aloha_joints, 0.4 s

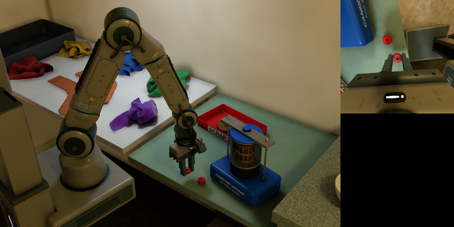R joints 39 22 6 136 -7 21 -114, 346 -196 823, 0 0 -100, -100 5 0, 25. Torso joints 470. Base. Camera -426 -1059 1792, 54 65 -54, 75 -66 -5
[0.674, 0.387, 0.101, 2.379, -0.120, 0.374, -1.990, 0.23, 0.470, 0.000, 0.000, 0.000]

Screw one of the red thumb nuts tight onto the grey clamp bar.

[0.915, 0.272, 0.180, 2.219, -0.082, 0.649, -2.323, 0.19, 0.470, 0.000, 0.000, 0.000]
